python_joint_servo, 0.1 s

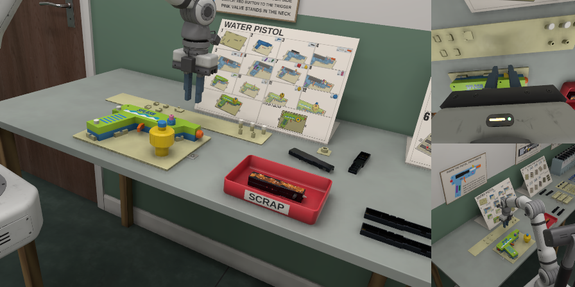R joints 14 29 95 0 57 -21, 599 -134 82, 0 1 -100, 12 -99 -1, 22. Torso joints 384. Base. Camera -129 -692 397, 75 49 -44, 57 -82 8
arm.servo_j([0.246, 0.504, 1.651, 0.006, 0.990, -0.374])
arm.gripper.move(0.022)
torso.move(0.384)
base.move(0.000, 0.000, 0.000)

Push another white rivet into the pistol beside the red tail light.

arm.servo_j([0.297, 0.602, 1.488, 0.002, 1.049, -0.423])
